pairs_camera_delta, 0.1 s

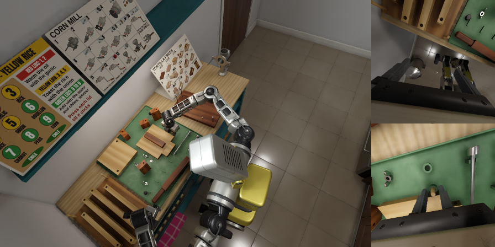R -89 60 1408, 9 48 87, 82 45 -34, 28. L -156 468 979, 10 49 86, 41 -81 42, 110. Base. Camera 1279, -9 -49 -87

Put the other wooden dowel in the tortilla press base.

R: position x=+0 y=+0 z=+0 grip=-28 | L: position x=+0 y=+0 z=+0 | base forward=+0 left=+0 turn_left=+0.0
